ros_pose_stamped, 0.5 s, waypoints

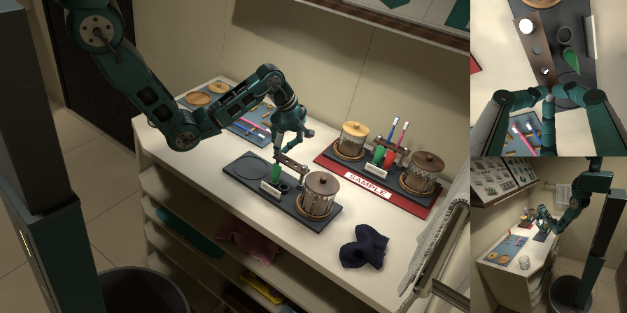R 506 -202 116, 0 3 -100, -75 66 1, 10, tips 0 -10 151, 13 7 151, -13 7 151. Base. Camera -263 -728 821, 57 52 -63, 72 -69 8
pose: {position: {x: 0.5057, y: -0.2021, z: 0.1163}, orientation: {x: -0.410, y: 0.912, z: 0.011, w: 0.006}}
gripper: {position: 0.0096}
thumb: {thumb_x: 0.0000, thumb_y: -0.0103, thumb_z: 0.1509}
index: {index_x: 0.0125, index_y: 0.0072, index_z: 0.1510}
middle: {middle_x: -0.0127, middle_y: 0.0073, middle_z: 0.1510}
base: {forward: 0.0000, left: 0.0000, turn_left: 0.000}

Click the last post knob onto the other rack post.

pose: {position: {x: 0.5063, y: -0.2006, z: 0.1134}, orientation: {x: -0.410, y: 0.912, z: 0.011, w: 0.006}}
gripper: {position: 0.0226}
thumb: {thumb_x: 0.0000, thumb_y: 0.0117, thumb_z: 0.1370}
index: {index_x: -0.0225, index_y: -0.0088, index_z: 0.1230}
middle: {middle_x: 0.0221, middle_y: -0.0076, middle_z: 0.1231}
